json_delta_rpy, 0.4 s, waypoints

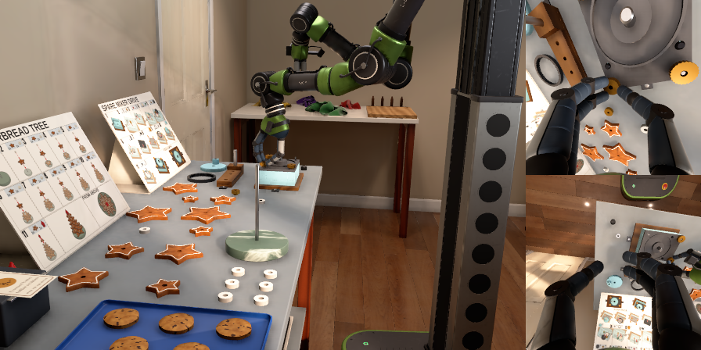R 412 -294 1150, 3 -1 -100, -11 99 -2, 27, tips 0 -23 145, 12 21 146, -12 21 146. L 512 -53 941, 27 -17 -95, -82 49 -31, 11, tips 0 14 145, 12 -15 147, -12 -13 147. Base. Camera 445 1555 1302, 4 -97 -25, -100 -5 1

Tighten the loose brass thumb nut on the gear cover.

{"right": {"position": {"x": -0.1, "y": -0.6, "z": -0.2}, "thumb": {"thumb_x": 0.0, "thumb_y": -0.2, "thumb_z": 0.1}, "index": {"index_x": 0.0, "index_y": 0.1, "index_z": -0.1}, "middle": {"middle_x": 0.0, "middle_y": -0.3, "middle_z": -0.3}}, "left": {"position": {"x": 5.9, "y": 2.3, "z": 0.1}, "rotation": {"roll": 0.7, "pitch": 0.7, "yaw": -64.5}, "grip": 0.00, "thumb": {"thumb_x": 0.0, "thumb_y": -10.7, "thumb_z": -4.1}, "index": {"index_x": 0.0, "index_y": 8.3, "index_z": -3.4}, "middle": {"middle_x": 0.0, "middle_y": 8.1, "middle_z": -3.2}}, "base": {"forward": 0.0, "left": -0.2, "turn_left": 0.0}}
